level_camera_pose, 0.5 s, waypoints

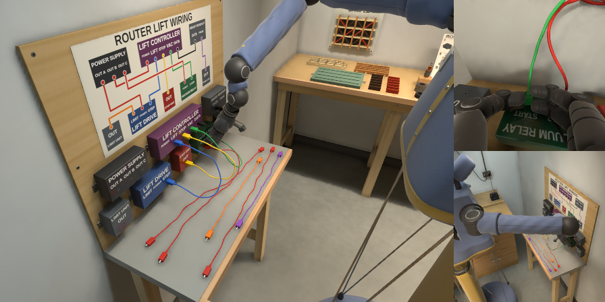R -52 678 1031, -34 90 29, -46 11 -88, 7, tips 0 -18 159, 15 9 159, -15 14 160. Base. Camera 768, 0 58 81, 100 0 0
R487670508466590529454511412007t500500500i500500500m500500500 B500500500

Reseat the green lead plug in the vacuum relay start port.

R486670509466590529454511412000t500526481i500478486m500477486
